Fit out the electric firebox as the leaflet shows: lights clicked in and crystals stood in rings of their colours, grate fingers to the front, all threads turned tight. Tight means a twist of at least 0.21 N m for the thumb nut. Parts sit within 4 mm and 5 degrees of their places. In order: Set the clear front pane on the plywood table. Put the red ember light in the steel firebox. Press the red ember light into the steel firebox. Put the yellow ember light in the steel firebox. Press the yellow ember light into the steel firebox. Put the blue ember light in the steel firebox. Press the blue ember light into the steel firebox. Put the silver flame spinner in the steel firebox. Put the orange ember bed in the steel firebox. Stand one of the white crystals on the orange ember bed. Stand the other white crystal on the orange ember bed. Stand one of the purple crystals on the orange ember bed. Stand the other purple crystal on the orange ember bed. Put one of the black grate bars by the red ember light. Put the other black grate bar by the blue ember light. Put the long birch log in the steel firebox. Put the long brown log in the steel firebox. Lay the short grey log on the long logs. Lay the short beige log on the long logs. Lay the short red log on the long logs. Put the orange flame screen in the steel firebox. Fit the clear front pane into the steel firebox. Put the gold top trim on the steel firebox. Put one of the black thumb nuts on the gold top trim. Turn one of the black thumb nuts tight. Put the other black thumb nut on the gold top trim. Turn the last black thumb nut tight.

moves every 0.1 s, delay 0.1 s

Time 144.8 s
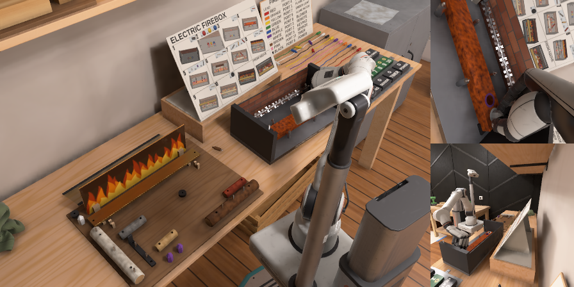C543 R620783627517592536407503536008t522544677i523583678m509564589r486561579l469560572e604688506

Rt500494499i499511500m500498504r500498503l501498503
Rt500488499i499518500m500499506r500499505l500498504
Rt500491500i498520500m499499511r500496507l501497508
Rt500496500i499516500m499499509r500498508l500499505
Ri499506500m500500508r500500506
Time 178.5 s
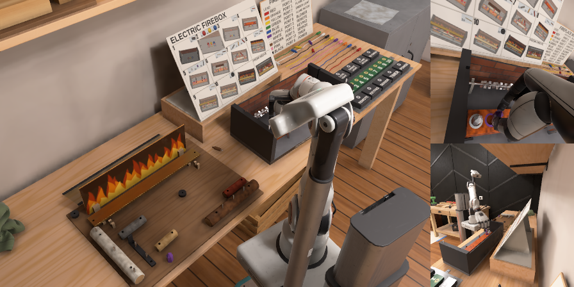C543 R558776574487599496481501598004t522548676i523584678m509564589r485561579l469560572e572668451

hold
hold
R500500499
hold
R500500499500501500500
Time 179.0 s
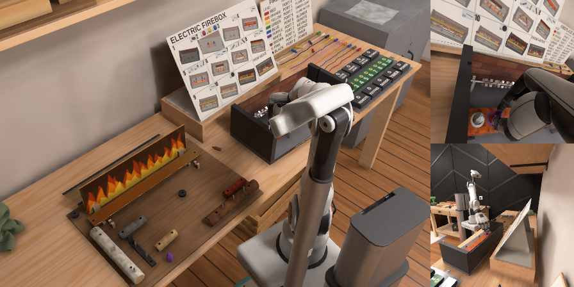C543 R558778574487599497481501598004t522548676i523584678m509564589r485561579l469560572e572668452

R499501499499502500500
R498503499499503500500
R498503499
R499503498500502500500
R499503499
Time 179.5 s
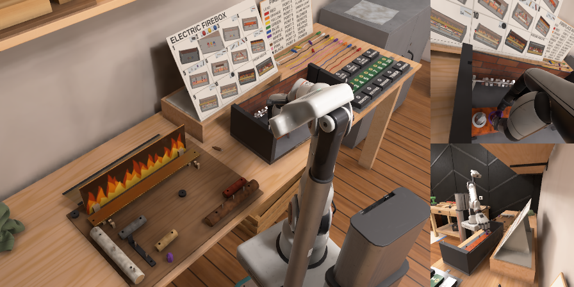C543 R557779573487599496485502599004t522548676i523584678m509564589r485561579l469560572e572668452

R500504499
R500504499
R500504499
R500503500
R501503500
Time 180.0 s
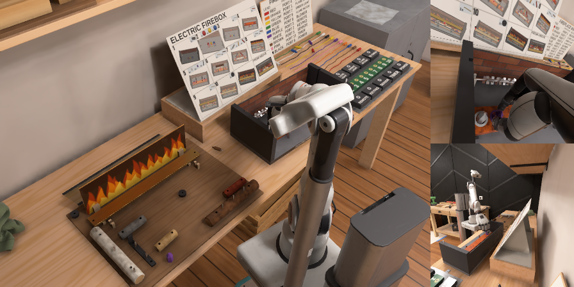C543 R557782573487599496486502599004t522548676i523584678m509564589r485561579l469560572e572668453

R501503499
R500503499
R500502500
R500502500
hold
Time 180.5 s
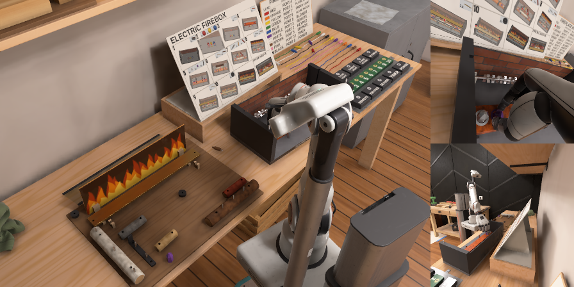C543 R557784573487599496486502599004t522548676i523584678m509564589r485561579l469560572e572668454

R500502499
hold
hold
R500500500
hold
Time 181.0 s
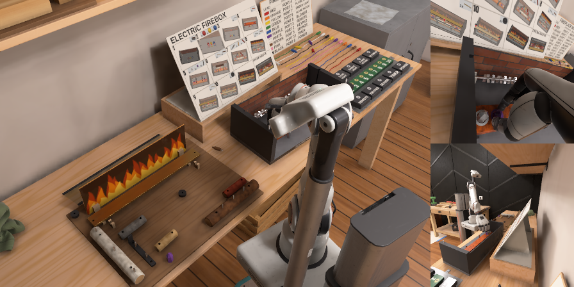C543 R557784573487599497486501599004t522548676i523583678m509564589r485561579l469560572e572668454

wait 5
R500499500
Rt501509498
Rt500504499i500496499
R500500499t500499500i500501500r501500500l499500500
hold
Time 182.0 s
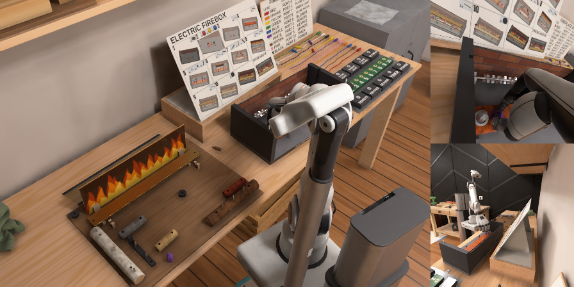C543 R557784573487599496486502599005t522548676i523583678m509564589r485561579l469560572e572669454

Rt500499500i500502500
Rt500498500i499502500
Rt500497500i499503500r499500500l501500500
Rt500491500i499510500m500500503r499497504l502498505
Rt500493500i499512500m500498510r499497509l502497507
Ri499512500m500499507r500497509l501498505
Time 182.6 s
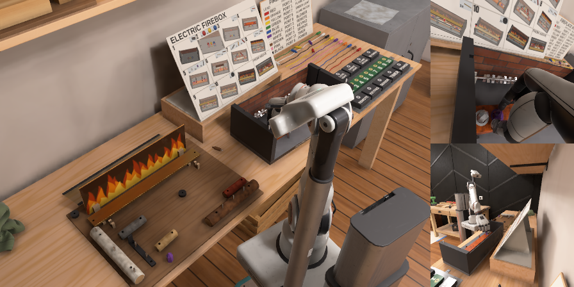C543 R557784573487599496486502599016t522541676i522591678m509564591r486559582l469558575e572669454

Ri499508500m499499510r500499503l501497505
R500495500m499499507r500500503l501498504
R500489499i500501500m500499507r500500503l501498504
R500478499i500496500m500500503l501500503
R500468499i500494500m500501502r500500503
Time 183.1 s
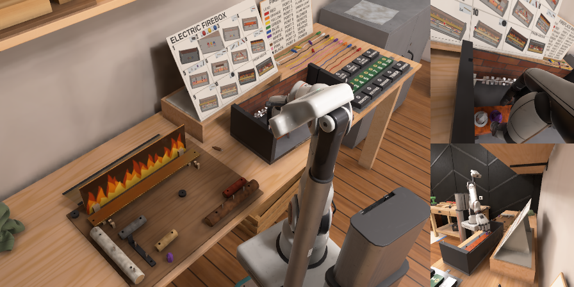C543 R557780573487599497486502599022t522538676i521602678m509561604r486557591l470554582e572668453

R497459497499500499500r500500503l500501502
R493451495
R485451489500500499500m500500501
R477456483500500499500
R469467477500500498500
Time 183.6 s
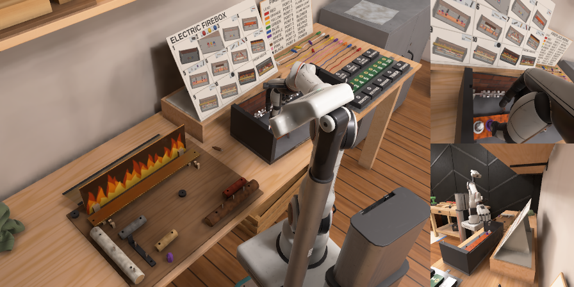C543 R553757570488599497486501599020t522538676i521597678m509562605r486557594l469555585e571668441

R462478473500500498500i500499500
R458491469499500498500
R457500468499500498500
R458504467499500498500
R460504465500500498500
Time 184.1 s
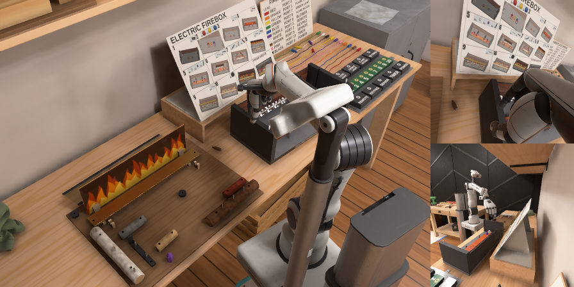C543 R532750554493600498488501599020t522538676i521596678m509562605r486557594l469555585e576670427

R461504463500500498500
R462505462499500499500
R463505461499500499500
R466506459499500498500
R466505457498500498500
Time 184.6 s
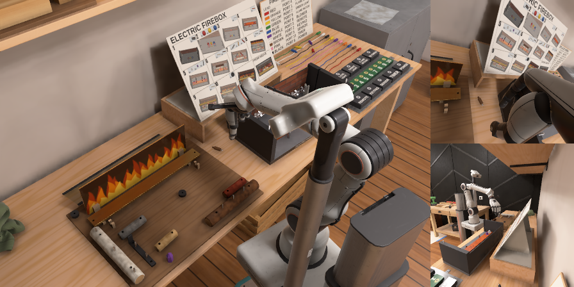C543 R512752534497600500489499599020t522538676i521596678m509562605r486557594l469555585e588672424

R468505457498500498500
R469506457498500498500
R469506456498500498500
R470506456498500498500
R471505455498500498500
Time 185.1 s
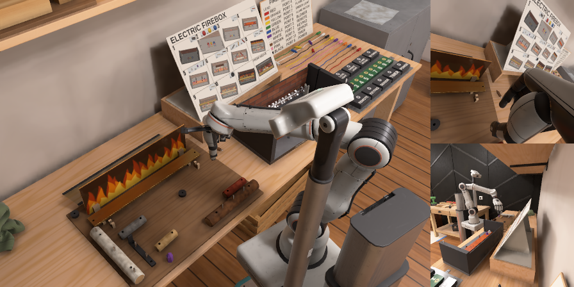C543 R495755510501600501491499600020t522538676i521596678m509562605r486557594l469555585e594672432

R473506455498500498500
R474506453497500498500
R475506452497500497500
R476505452
R478505451498500498500
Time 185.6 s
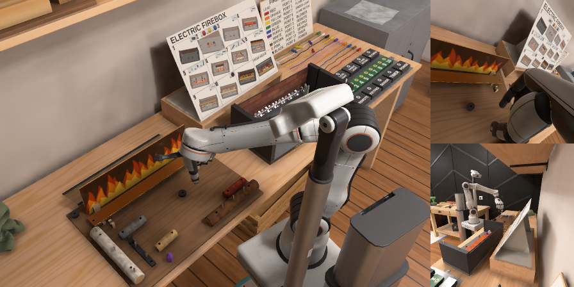C543 R481757485505600502492498600020t522538676i521596678m509562605r486557594l469555585e587669442

R480505451498500497500
R481506450
R483506450497500497500
R484506451
R484508451497500498500
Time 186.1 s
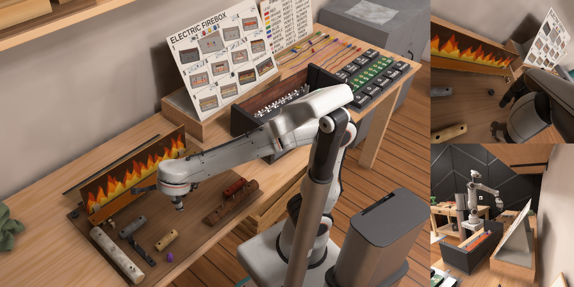C543 R470759458509600502493498600020t522538676i521596678m509562605r486557594l469555585e571668444

R486513451498500497500
R486520452498500497500
R488527460
R492532471498500499500
R495533482498500499500
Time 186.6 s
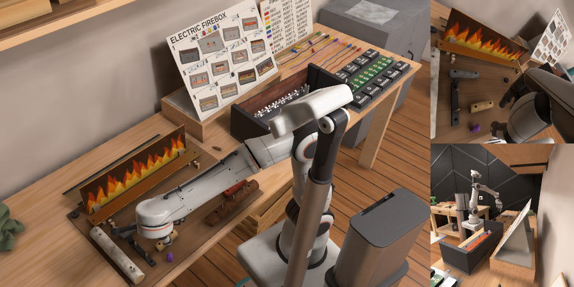C543 R463769434512599502493498600020t522538676i521596678m509562605r486557594l469555585e554670437

R498530492
R501520498
R502509500498500500500
hold
hold
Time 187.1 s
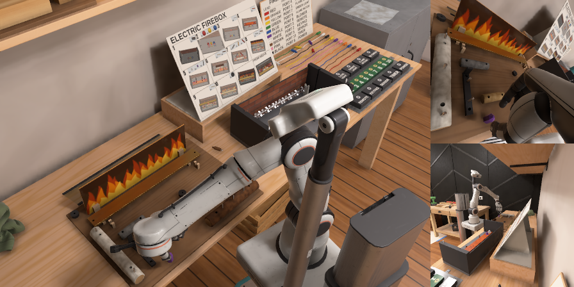C543 R462780430513599501493500600020t522538676i521596678m509562605r486557594l469555585e547672433

R500501501
R501509501499500500500
R502516501499501500500
R502516501499501500500
R502513500
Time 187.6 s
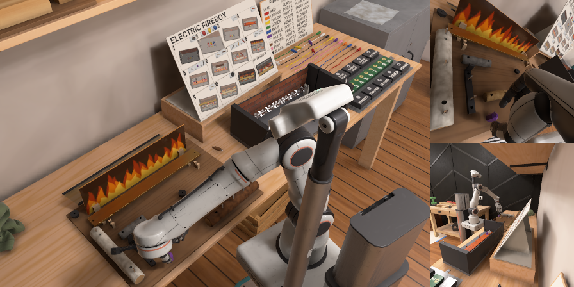C543 R462785430513599500494501600020t522538676i521596678m509562605r486557594l469555585e546672433

R501511500
R501510501
R501506501
hold
hold
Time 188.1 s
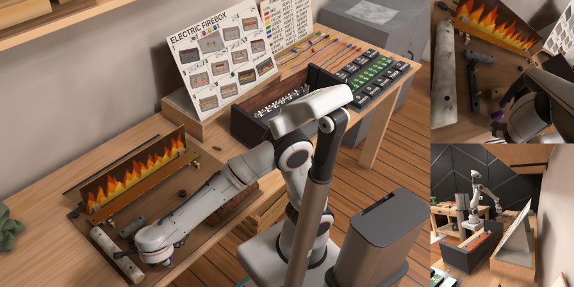C543 R462790430513599499494501600020t522538676i521596678m509562605r486557594l469555585e543673432

Rt500502500i500497500
Rt500504500i500495500
Ri500495500
Rt500503500i500495500
Rt499503500i500495500
Rt499503500i500495500
Rt499503500i500494500
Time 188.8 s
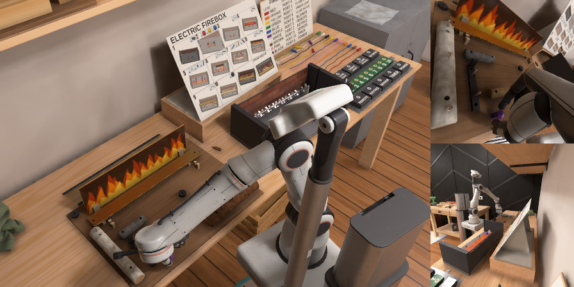C543 R463790430513599499494501600012t522542676i522590678m509562605r486557594l469555585e543673432

Rt500503500i500494500
Rt501504500i501494500
Rt500504500i501494500
Rt501502499i501496498r500500499l501500499
Rt501506498i501493497m500500496r500501497l501501497
